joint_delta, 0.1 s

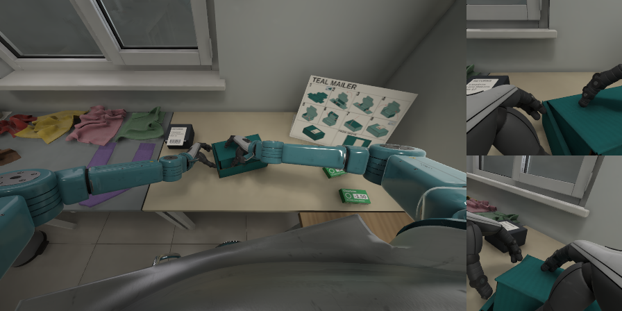R joints 48 42 -79 104 10 -39 92, 484 -85 103, 10 47 -87, 99 3 13, 80, tips 14 0 125, 21 90 126, 7 101 125. L joints 67 25 -106 88 4 -33 135, 504 -6 81, 4 -64 -77, -100 -9 2, 80, tips 14 1 124, 21 -95 126, 4 -94 125. Torso joints 380. Base. Head -13 56. Camera 113 -15 644, 55 -12 -82, -22 -98 0

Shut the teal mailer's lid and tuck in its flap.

R509496492486525501493487t501504500i500500499m497496501 L508498503514517475499501t504500500i500501500m500500500 B500500500
